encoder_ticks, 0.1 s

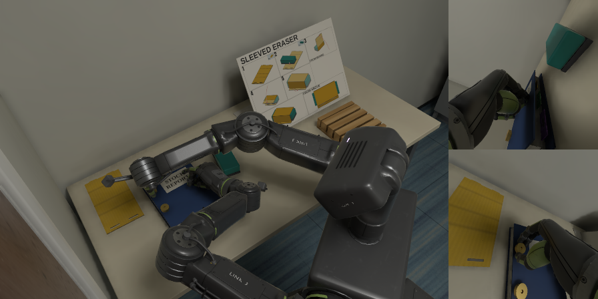R joints 102 -1 -104 53 -107 96 -76, 622 -53 844, 0 1 -100, 59 -80 -1, 18, tips 15 31 124, 24 64 125, 6 63 124, -10 42 56, -22 42 51. L joints 103 -3 -112 104 -161 81 -97, 509 -130 840, 70 12 -70, -61 59 -52, 0, tips 12 -46 122, 21 -51 126, 4 -52 127, -12 -47 122, -28 -85 109. Torso joints 230. Base. Camera 60 478 1748, 34 -61 -72, -90 -42 -7
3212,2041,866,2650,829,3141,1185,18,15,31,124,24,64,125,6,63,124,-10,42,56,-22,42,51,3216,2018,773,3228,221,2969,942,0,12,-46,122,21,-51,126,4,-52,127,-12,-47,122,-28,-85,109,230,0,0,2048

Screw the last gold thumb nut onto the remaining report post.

3225,2131,870,2788,802,3030,1058,4,14,31,124,24,64,125,6,63,124,-11,42,56,-21,41,52,3209,2017,766,3225,226,2962,941,0,15,-47,122,20,-43,123,5,-47,124,-12,-47,122,-28,-85,109,230,0,0,2048
